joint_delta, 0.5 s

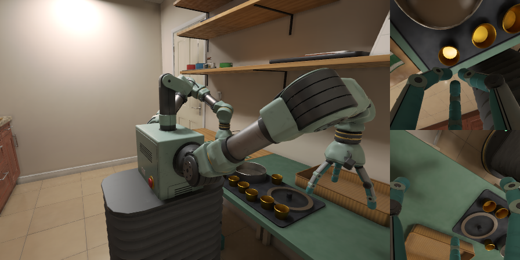R joints -5 129 4 106 -81 93 77, 368 -451 235, 0 0 -100, 0 100 0, 142, tips 0 -82 147, 71 41 147, -71 41 147. L joints 135 25 -129 120 -79 71 -37, 398 122 148, 0 0 -100, 1 -100 0, 12, tips 0 14 147, 12 -7 146, -12 -7 146. Torso joints 260. Base. Camera -269 -699 546, 49 84 -24, 86 -51 1

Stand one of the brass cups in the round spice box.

R500500500500500499501500 L463513493519449482535501t500500500i500500500m500500500 B500500500
